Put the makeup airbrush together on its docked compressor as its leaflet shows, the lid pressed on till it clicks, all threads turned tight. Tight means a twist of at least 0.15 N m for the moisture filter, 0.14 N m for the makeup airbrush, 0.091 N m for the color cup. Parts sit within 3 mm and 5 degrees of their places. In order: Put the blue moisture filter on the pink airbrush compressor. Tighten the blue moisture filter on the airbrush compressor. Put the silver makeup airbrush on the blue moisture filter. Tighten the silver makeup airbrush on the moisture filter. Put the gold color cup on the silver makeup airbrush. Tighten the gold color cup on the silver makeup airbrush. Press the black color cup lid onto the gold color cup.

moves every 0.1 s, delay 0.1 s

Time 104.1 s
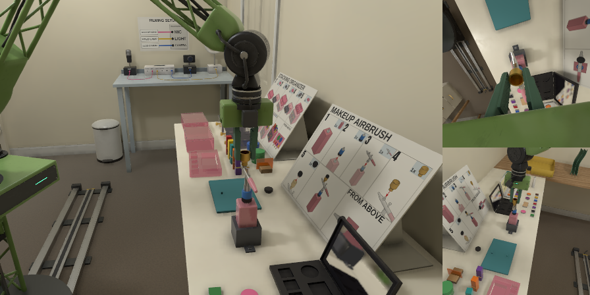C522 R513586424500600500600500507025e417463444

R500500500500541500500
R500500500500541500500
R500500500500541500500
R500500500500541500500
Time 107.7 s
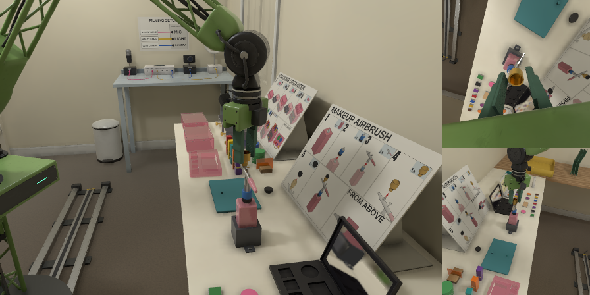C522 R513586424500600500557500582037e417463444

R500500500500459500500
R500500500500459500500
R500500500500460500500
R500500500500460500500
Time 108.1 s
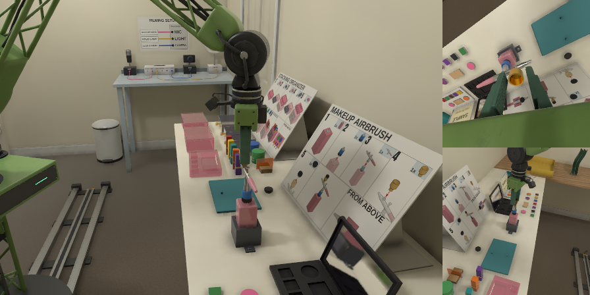C522 R513586424500600500500500600037e417463444

R500500500500459500500
R500500500500459500500
R500500500500459500500
R500500500500459500500
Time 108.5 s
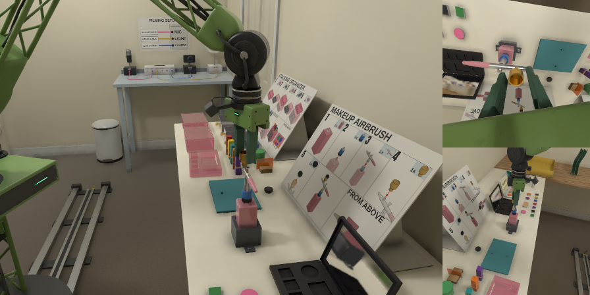C522 R513586424500600500443500582037e417463445

R500500500500459500500
R500500500500459500500
R500500500500459500500
R500500500500459500500
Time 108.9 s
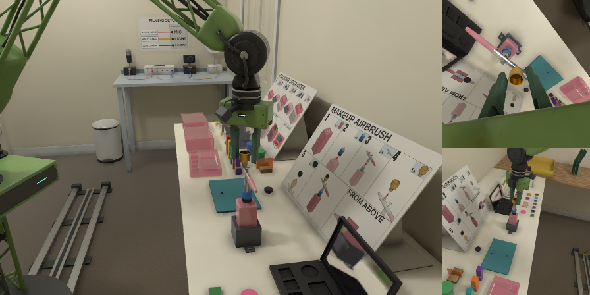C522 R513586424500600500406500535037e417463445

R500500499500460500463
R500500499500472500500
R500500500500488500500
hold
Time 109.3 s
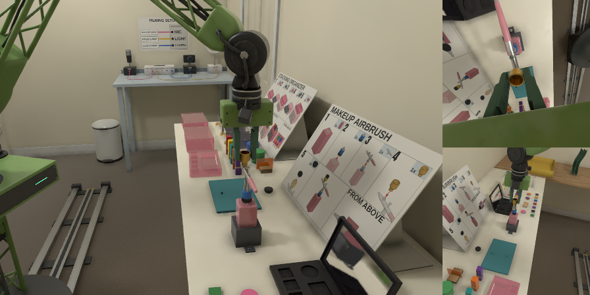C522 R513586424500600500402500482026e417463444

hold
R500500500500512500500
R500500500500528500500
R500500500500538500500
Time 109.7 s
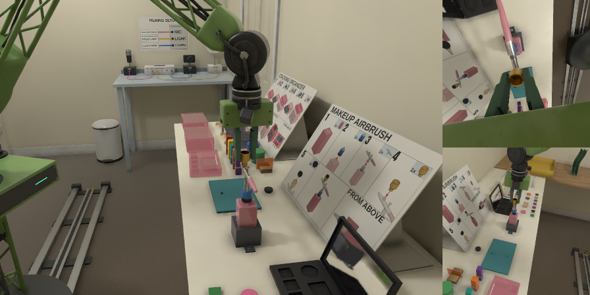C522 R513586424500600500401500486025e417463445

R500500500500541500500
R500500500500541500500
R500500500500541500500
R500500500500541500500
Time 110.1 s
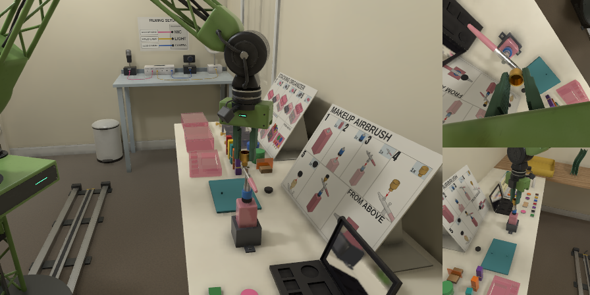C522 R513586424500600500410500543025e417463444

R500500500500541500500
R500500500500541500500
R500500500500541500500
R500500500500541500500
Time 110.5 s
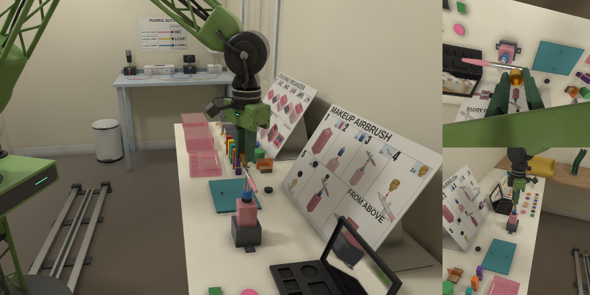C522 R513586424500600500450500587025e417463444

R500500500500541500500
R500500500500541500500
R500500500500541500500
R500500500500541500500
